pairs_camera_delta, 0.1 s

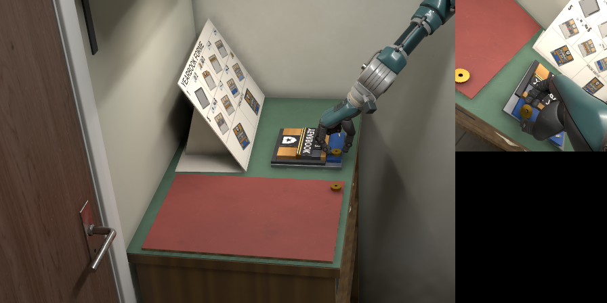R 283 -9 1968, 11 84 53, -98 1 18, 28, tips 15 25 124, 24 68 125, 6 68 125, -10 41 59, -22 41 53. Base. Camera 1096, -9 -85 -52

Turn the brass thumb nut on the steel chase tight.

position x=+0 y=-2 z=-2 rotation rx=-1.8 ry=-13.3 rz=-7.8 grip=+1 thumb thumb_x=+0 thumb_y=-1 thumb_z=+0 index index_x=+0 index_y=+1 index_z=+0 middle middle_x=+0 middle_y=+0 middle_z=+0 ring ring_x=+0 ring_y=+0 ring_z=+3 little little_x=+0 little_y=+0 little_z=+4 | base forward=+0 left=+0 turn_left=+0.0
